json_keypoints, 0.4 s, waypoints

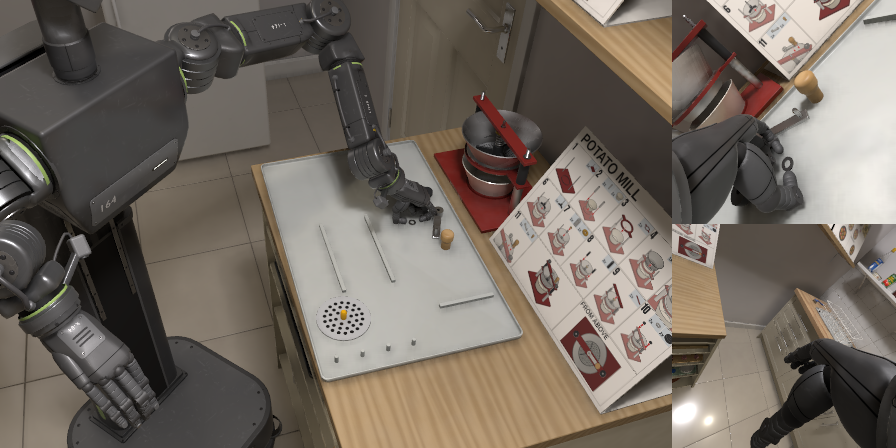R 401 -299 318, 0 0 -100, 100 0 0, 81, tips 13 -10 103, 18 89 104, 3 90 105, -11 90 102, -24 88 86. L 431 432 2, 0 0 -100, -74 -67 0, 14, tips 14 -21 90, 14 -59 91, 5 -36 63, -9 -34 55, -19 -34 49. Base. Camera 848 -521 1012, -38 60 -70, 84 54 0
{"right": {"points": [401.5, -298.7, 438.2, 351.0, -298.9, 318.3, 451.6, -298.9, 318.0], "thumb": [12.5, -10.4, 103.3], "index": [17.7, 89.0, 104.3], "middle": [3.3, 89.6, 105.3], "ring": [-10.5, 89.9, 102.2], "little": [-23.7, 87.8, 85.8]}, "left": {"points": [430.5, 431.9, 121.6, 418.0, 420.3, 1.6, 443.5, 443.3, 1.6], "thumb": [14.2, -20.6, 90.1], "index": [14.4, -58.5, 91.2], "middle": [5.5, -36.5, 62.5], "ring": [-8.6, -34.0, 55.3], "little": [-18.7, -33.9, 48.7]}, "base": [0.0, 0.0, 0.000]}

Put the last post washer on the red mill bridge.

{"right": {"points": [401.3, -298.9, 438.1, 351.0, -299.1, 318.1, 451.6, -299.1, 318.1]}, "left": {"points": [430.7, 432.6, 120.8, 420.4, 423.0, 0.8, 441.4, 442.0, 0.8], "thumb": [14.2, -24.6, 90.1], "index": [14.3, -52.9, 91.4], "middle": [5.5, -36.6, 61.9], "ring": [-8.6, -34.2, 55.2], "little": [-18.1, -33.4, 49.2]}, "base": [-0.1, -0.1, 0.000]}
